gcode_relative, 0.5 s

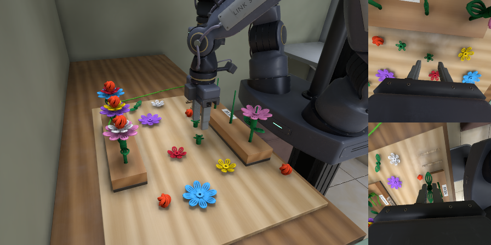R 335 -166 191, 1 0 -100, -98 19 -1, 13. L 426 11 94, -1 0 -100, -1 100 0, 44. Base. Camera 681 511 432, -32 -79 -53, -93 37 2

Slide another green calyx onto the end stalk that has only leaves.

T1 G91 G1 X-43.3 Y64.0 Z-0.9 A0.0 B-0.3 C9.3 S12.8
T2 G91 G1 X0.6 Y-0.8 Z-14.3 A0.0 B0.0 C-0.6 S43.8
